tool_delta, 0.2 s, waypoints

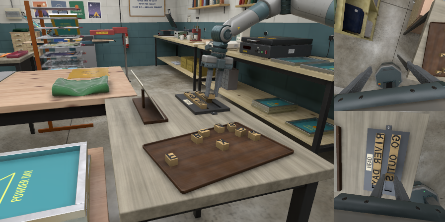R 199 306 1026, -11 99 -3, 96 12 27, 31. L 364 143 316, 0 100 0, -64 0 77, 128. Base. Camera 361, 0 35 94, 100 1 0

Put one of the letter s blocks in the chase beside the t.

R500500503500500500470 L500500500500500500500 B500500500
